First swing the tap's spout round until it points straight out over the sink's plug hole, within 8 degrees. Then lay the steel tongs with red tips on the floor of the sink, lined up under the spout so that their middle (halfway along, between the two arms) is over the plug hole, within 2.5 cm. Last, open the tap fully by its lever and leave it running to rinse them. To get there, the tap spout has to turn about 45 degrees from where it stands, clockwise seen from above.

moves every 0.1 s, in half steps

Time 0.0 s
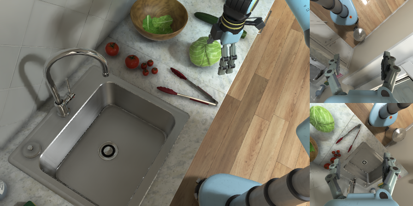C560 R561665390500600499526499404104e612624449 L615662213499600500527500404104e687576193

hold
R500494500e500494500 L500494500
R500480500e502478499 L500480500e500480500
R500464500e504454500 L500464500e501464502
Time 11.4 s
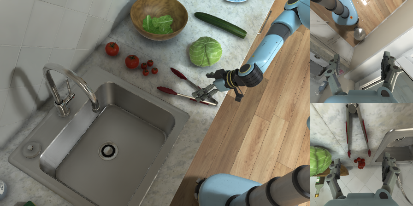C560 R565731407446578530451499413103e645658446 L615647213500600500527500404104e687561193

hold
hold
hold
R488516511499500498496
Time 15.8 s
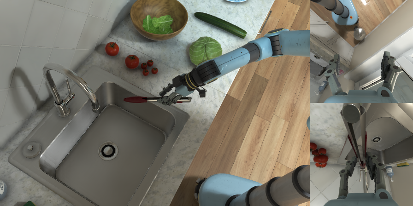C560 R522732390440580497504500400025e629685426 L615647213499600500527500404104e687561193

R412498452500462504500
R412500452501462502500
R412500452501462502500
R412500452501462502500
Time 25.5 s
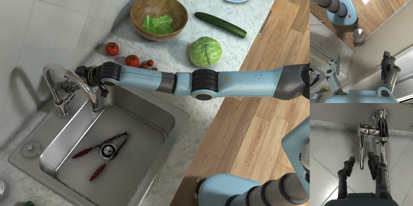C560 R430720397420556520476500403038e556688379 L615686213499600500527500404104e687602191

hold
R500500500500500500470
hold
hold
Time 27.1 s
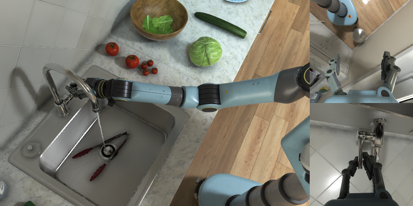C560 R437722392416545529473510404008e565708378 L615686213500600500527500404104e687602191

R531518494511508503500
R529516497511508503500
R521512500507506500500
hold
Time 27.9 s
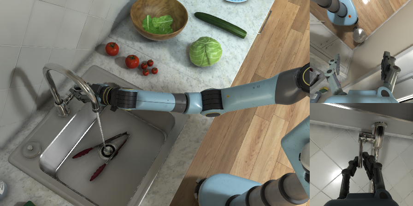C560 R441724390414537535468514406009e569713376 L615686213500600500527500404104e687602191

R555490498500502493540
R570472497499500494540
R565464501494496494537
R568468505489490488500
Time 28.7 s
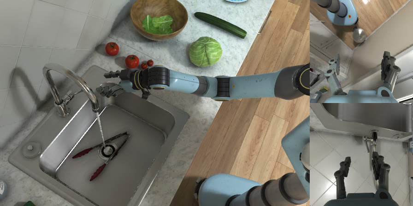C560 R470712392417553518482504402060e584720401 L616686214500600500527500404104e687602191

R547482505490490490500
R524490502494494494500
hold
hold
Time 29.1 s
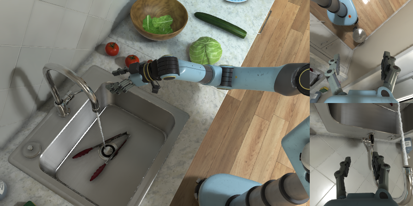C560 R476709393418557511486500401060e587717409 L616686213499600500527500404104e687602191

R500500500
hold
hold
hold
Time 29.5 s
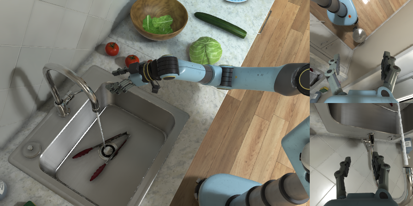C560 R476709393419557511486500401060e587717409 L615686214499600500527500404104e687602191

hold
hold
hold
hold
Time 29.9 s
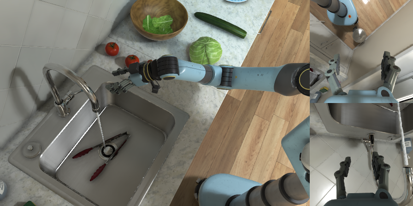C560 R476709393419557511486500401060e587717409 L615686214499600500527500404104e687602191

hold
hold
hold
hold
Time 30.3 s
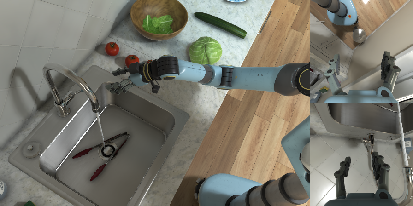C560 R476709393419557511486500401060e587717409 L615686214499600500527500404104e687602191

hold
hold
hold
hold
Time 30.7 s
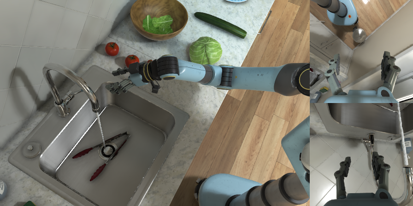C560 R476709393419557511486500401060e587717409 L615686214499600500527500404104e687602191

done
